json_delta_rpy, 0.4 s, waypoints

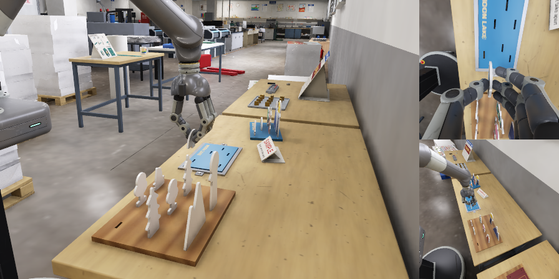R 508 341 123, 5 0 -100, 100 5 5, 1, tips 0 -11 174, 30 21 178, 0 13 175, -30 21 178. Camera 901 -547 439, -34 88 -33, 93 36 2

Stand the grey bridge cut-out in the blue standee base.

{"arm": {"position": {"x": 6.6, "y": 118.8, "z": -23.8}, "rotation": {"roll": 0.4, "pitch": -0.5, "yaw": 0.4}, "thumb": {"thumb_x": 0.0, "thumb_y": 4.3, "thumb_z": -2.1}, "index": {"index_x": 0.0, "index_y": -0.2, "index_z": -0.7}, "middle": {"middle_x": 0.0, "middle_y": -7.0, "middle_z": -3.0}, "ring": {"ring_x": 0.0, "ring_y": -0.2, "ring_z": -0.7}}}
